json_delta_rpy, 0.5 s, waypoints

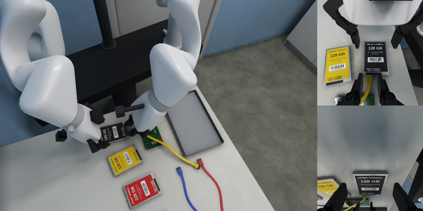R 425 -249 35, 9 32 -94, -97 25 0, 89. L 465 -155 47, -14 -56 -81, -97 25 0, 30. Camera 721 -250 645, -40 31 -86, 54 84 5

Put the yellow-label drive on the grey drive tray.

{"right": {"position": {"x": 75.7, "y": 13.8, "z": 35.3}, "rotation": {"roll": -12.4, "pitch": 3.6, "yaw": 7.2}}, "left": {"position": {"x": -78.7, "y": 161.0, "z": 64.2}, "rotation": {"roll": 20.1, "pitch": -4.9, "yaw": -0.8}}}
